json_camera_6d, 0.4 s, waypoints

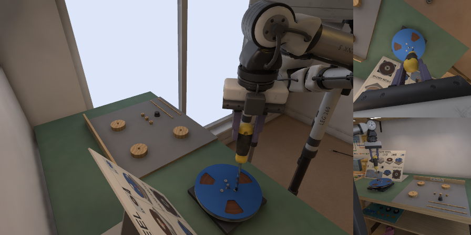R 150 37 458, 3 84 54, 98 9 -19, 31. Camera 520, -1 -84 -55
{"arm": {"position": [0.150, 0.037, 0.458], "rotation": [0.212, -0.537, 0.817, 0.977, 0.095, -0.191], "gripper": 0.031}}

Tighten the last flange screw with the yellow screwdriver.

{"arm": {"position": [0.152, 0.026, 0.450], "rotation": [-0.533, -0.457, 0.712, 0.846, -0.308, 0.435], "gripper": 0.022}}
